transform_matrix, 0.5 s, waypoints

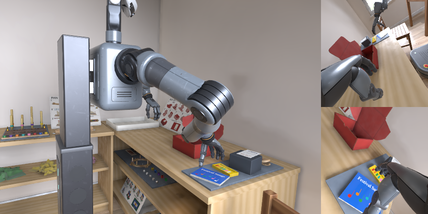R 447 -182 842, 1 1 -100, 94 33 1, 96, tips 17 -23 117, 30 115 118, 6 116 119, -19 116 116. L 462 414 946, -1 1 -100, -34 94 1, 50, tips 17 -14 123, 27 -80 124, 6 -80 125, -13 -40 67. Base. Camera -237 -895 1216, 50 86 -13, 87 -50 3
right matrix: -0.334 0.943 0.012 0.447 0.943 0.334 0.006 -0.182 0.001 0.014 -1.000 0.842; gripper: 0.096; thumb: 0.017 -0.023 0.117; index: 0.030 0.115 0.118; middle: 0.006 0.116 0.119; ring: -0.019 0.116 0.116
left matrix: -0.941 -0.338 -0.006 0.462 -0.338 0.941 0.007 0.414 0.004 0.009 -1.000 0.946; gripper: 0.050; thumb: 0.017 -0.014 0.123; index: 0.027 -0.080 0.124; middle: 0.006 -0.080 0.125; ring: -0.013 -0.040 0.067
base: 0.000 0.000 0.000

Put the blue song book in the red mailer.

right matrix: -0.335 0.942 0.012 0.448 0.942 0.335 0.005 -0.178 0.000 0.012 -1.000 0.817; thumb: 0.017 -0.019 0.118; index: 0.030 0.114 0.119; ring: -0.019 0.115 0.116
left matrix: -0.941 -0.338 -0.006 0.462 -0.338 0.941 0.008 0.414 0.003 0.009 -1.000 0.946; index: 0.026 -0.080 0.124; middle: 0.006 -0.081 0.125
